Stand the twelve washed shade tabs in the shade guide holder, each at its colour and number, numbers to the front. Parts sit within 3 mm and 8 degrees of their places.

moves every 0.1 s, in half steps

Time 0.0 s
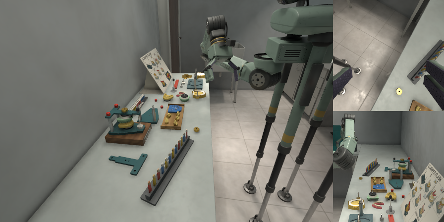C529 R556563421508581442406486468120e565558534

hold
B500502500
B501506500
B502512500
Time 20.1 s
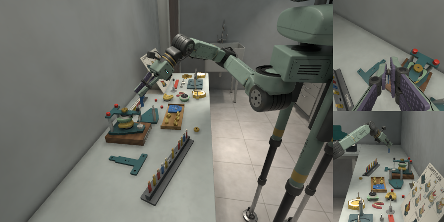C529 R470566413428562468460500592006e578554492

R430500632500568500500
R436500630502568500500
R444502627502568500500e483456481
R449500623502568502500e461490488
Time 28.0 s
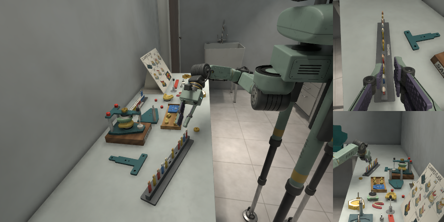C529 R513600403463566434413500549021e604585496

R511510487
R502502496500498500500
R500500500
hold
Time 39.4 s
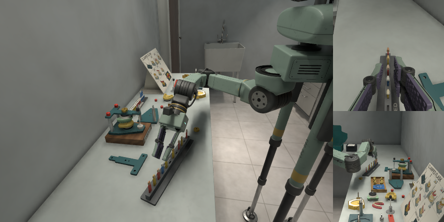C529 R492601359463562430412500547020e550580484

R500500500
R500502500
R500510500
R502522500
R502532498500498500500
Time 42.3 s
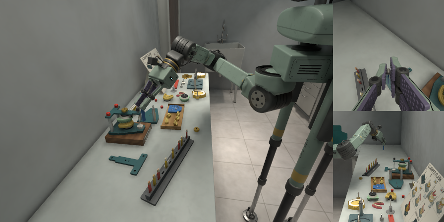C529 R476566386437561452440500580006e559557487

R428498630502566500500
R432502632500566500500
R438502629500566500500
R442502631502568500500
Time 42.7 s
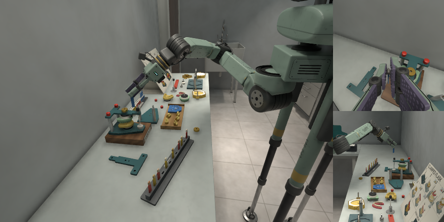C529 R462566414423562486483501599006e568549488

R446500627502566500500
R452500625502566502500e477494489
R456502626502568502500e465502488
R461504624500568500500e463492482
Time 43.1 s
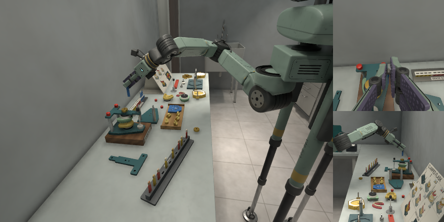C529 R453566437424562519525501597006e565545486

R465500622502568500500e451502479
R473500621502566500500e447506477
R477504617502566500500
R481502617502566500500
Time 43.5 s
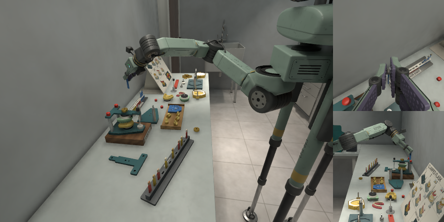C529 R447566463442562553567501574006e556545481

R487502615502566500500
R491502614500566500500
R495502616500566500500
R501504612502564500500
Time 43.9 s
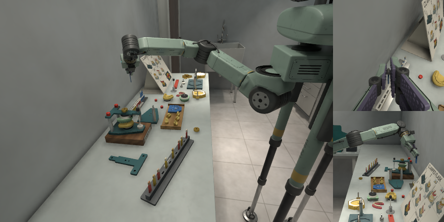C529 R445566491477562575596501528006e545543473

R506510605502562498500
R509524593502556498500e441514450
R509540577502546500500e448528461
R509560559502534500500e463540476
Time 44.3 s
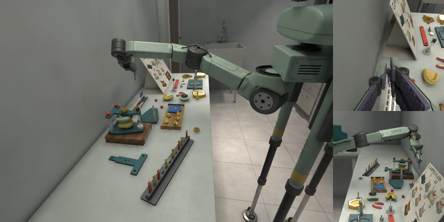C529 R447571509507562578600501490006e533547464

R507584543500524500500
R503598524502514498500
R499598510
R500588502500502500500
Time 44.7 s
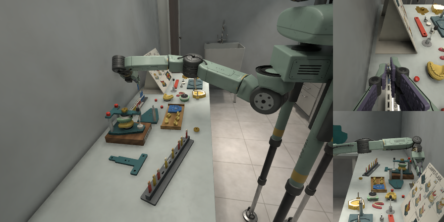C529 R448591514515561578598500481006e529557464

R500574500
R500552498
R500532500
R500516500
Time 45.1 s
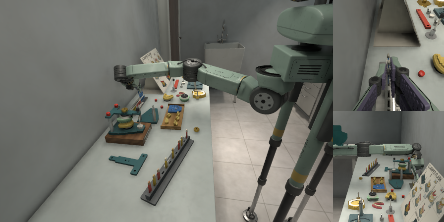C529 R448601514515561577598500481006e529563465

hold
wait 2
R500502500
R500506500
R502510500
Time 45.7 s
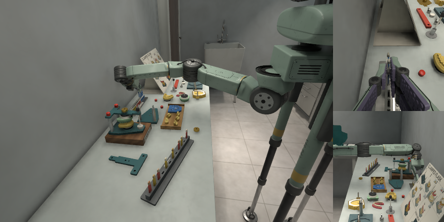C529 R448602514515562577598500481006e529563465

R502512498
R502510498
R500510500
R500512502
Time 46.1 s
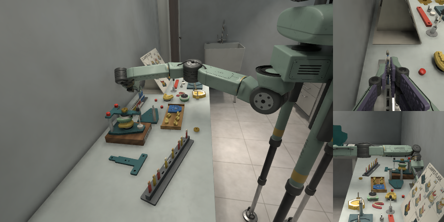C529 R448604514515562577598500481006e529564466

R500512500
R500510500
R500510500
R500510500
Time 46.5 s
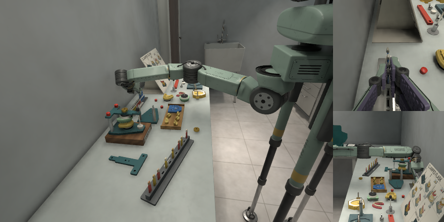C529 R448607514515562577598500481006e529565466

R500510500
R500508500
R500506500
hold
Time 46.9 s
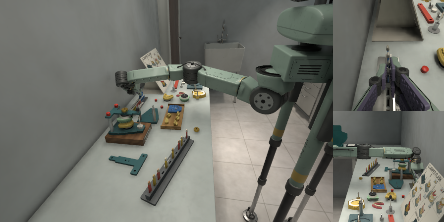C529 R448608514515562577598500481006e529566466

hold
hold
R500500500500500500514
hold
hold
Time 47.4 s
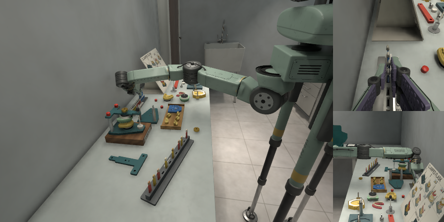C529 R448608514515562577598500481012e529566466

hold
hold
hold
R500496500
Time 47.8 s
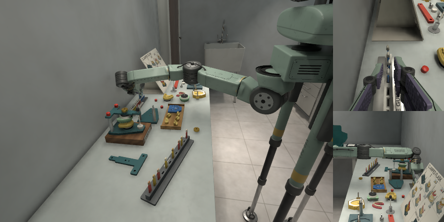C529 R448608514515562577598500481020e529566466

R500484500
R500464498
R500438496500498500500
R501414490500494500500
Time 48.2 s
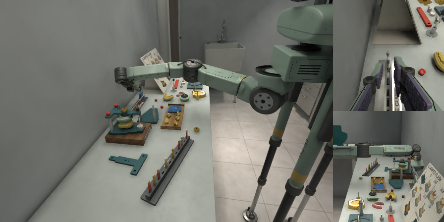C529 R448601514515562577598500481020e530562466

R503400476500488500500
R505402456500480500500
R508414434500470500500
R509438414500460500500
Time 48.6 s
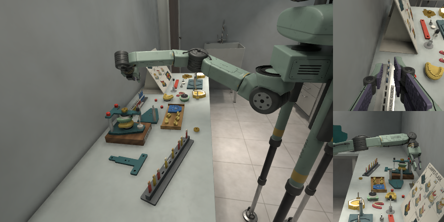C529 R449581505503561579600501496020e537550469

R512468397500452500500
R515486381500444498500
R518496373498440498500e558492537
R520502373498438498500e550498533
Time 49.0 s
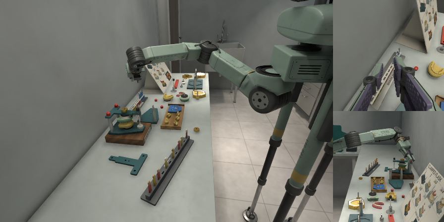C529 R452576480472561574594500535020e549544477

R520504371498438500500
R520502371498438500500
R522502369498438500500
R522504371498438498500
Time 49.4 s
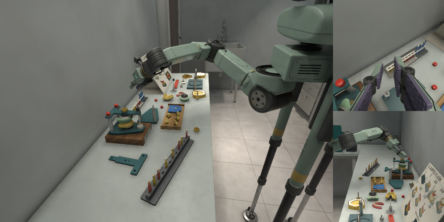C529 R457576453442561554569500573020e558544482

R522504369498438498500
R524502371498438500500
R526502369498436500500
R526502371498438500500
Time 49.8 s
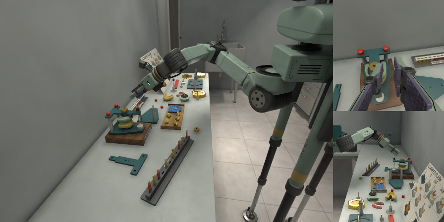C529 R462576429426561528535500594020e561548485

R526502367498436500500
R526500365498436500500
R528500369498436500500
R530502368498436498500
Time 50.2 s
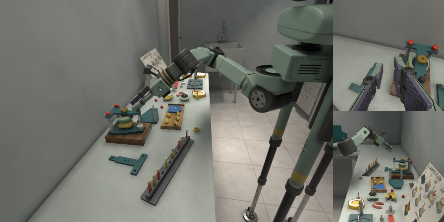C529 R469576398422561488485499599020e557553485

R530504368498436500500
R530512368498436500500
R532530368498436500500
R532548368498438500500
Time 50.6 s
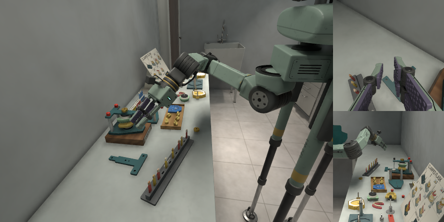C529 R475579370436562455442499581020e547560480

R529568380498444500500
R526580391498450500500
R523578411498458498500
R518566433500468498500
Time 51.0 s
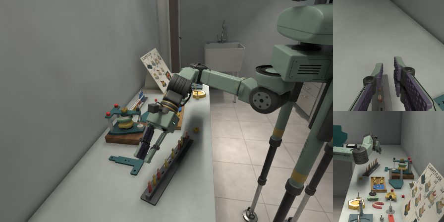C529 R481594348456562435417500556020e535571473

R513546457500478500500
R508528474498488500500
hold
R500504498500498500500
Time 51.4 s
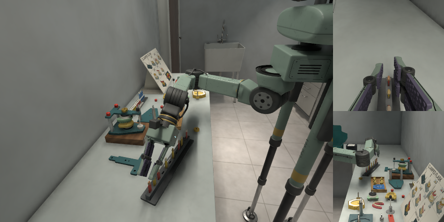C529 R483601341463562430412500547020e532576470

hold
hold
R500512500
R500524500
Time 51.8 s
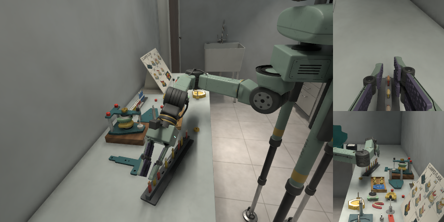C529 R483602341464562430411500546020e532576470

R500534500
R500534500
R500530500
R500520500500500500480e500504498
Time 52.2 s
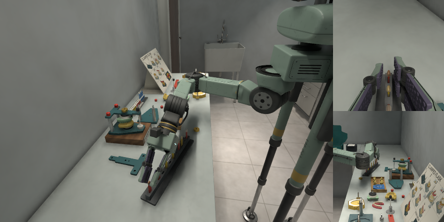C529 R483609341464562430411500546020e532581470

R500510500
hold
hold
hold
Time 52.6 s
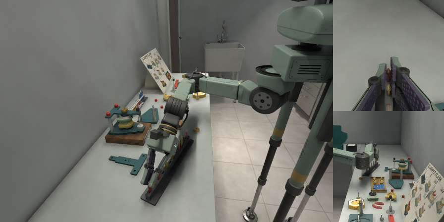C529 R483610341464562430411500546007e532580470

hold
hold
hold
hold
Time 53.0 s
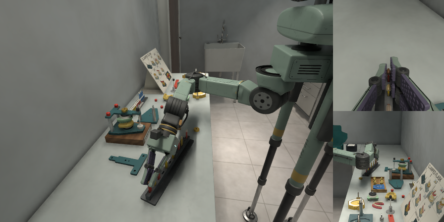C529 R483610341464562430411500546006e532580470

R500490500
R500476500
R500452500
R500428500
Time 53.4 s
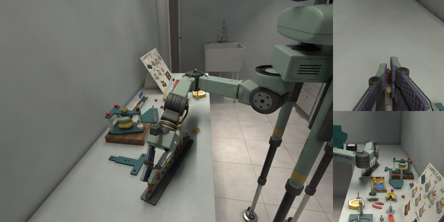C529 R483605341464562430411500546006e532577470

R500404502500502500500
R498390506
R493384518500508500500
R486388533500516500500
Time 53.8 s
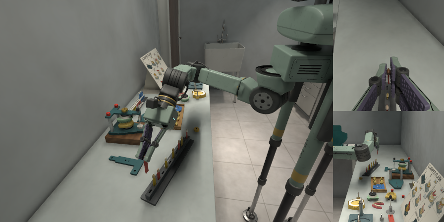C529 R482582343462562431413500549006e532565469

R477406557500528500500
R469432576498536500500
R462462596498546500500
R455480616500556500500
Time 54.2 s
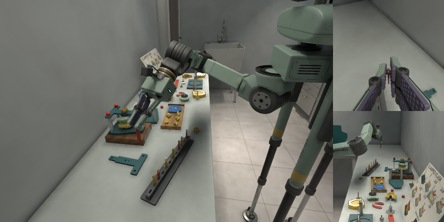C529 R476567358446562443428501569006e541554475

R454492626502562500500
R456498626502562500500
R456502626500562500500
R460502626500562500500
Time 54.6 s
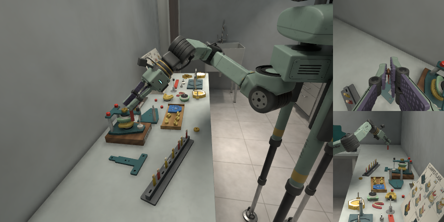C529 R467566385427562472465501594006e554546480

R460502630502566500500e526478506
R464500626502564500500e504500502
R464502628502564500500e498496498
R466502628500564500500e490500495
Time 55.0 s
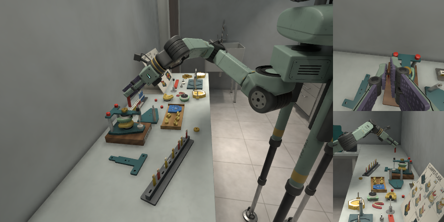C529 R459566413422562508511501599006e557544481

R470500626502564500500e480506493
R473502625502564500500e479498487
R474502627502566500500
R477502625500564500500
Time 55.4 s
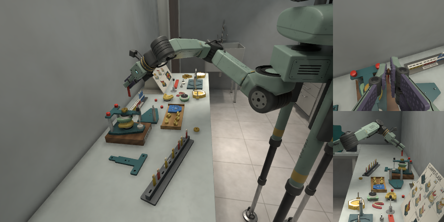C529 R454566436431562538549501587006e554543479

R478500627500564500500
R481502625502564498500
R483502621502562498500
R485502625502564500500
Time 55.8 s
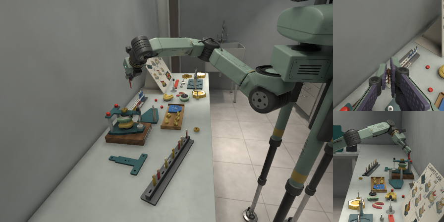C529 R449566466461562568587500550006e548541474

R487506625502562500500
R489512620502560500500e450506461
R493528612500556500500
R494544600500550500500
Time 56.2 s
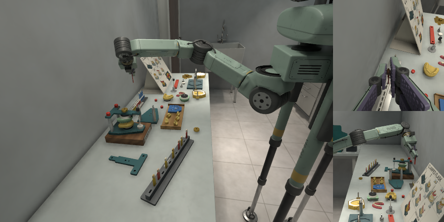C529 R447567489490562578599500512006e538543467

R497568584502542500500
R496584562502530500500
R498598542502520500500
R497600524500512498500
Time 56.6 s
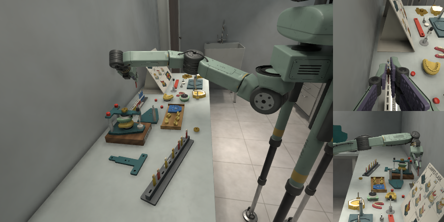C529 R447584507514562577598501482006e529554462

R498588508
R498570502500500500500
R500548500
R500530498
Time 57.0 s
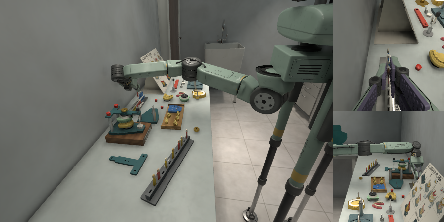C529 R447600508516561577598500480006e528561463

hold
hold
R500500500
hold
hold
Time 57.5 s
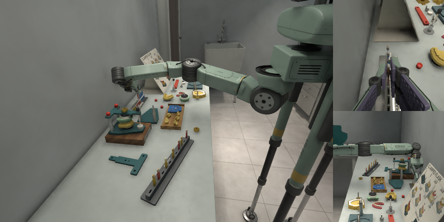C529 R447601508516562577598500480006e528562464

R500504500
R500508500
R498512500
R498512500
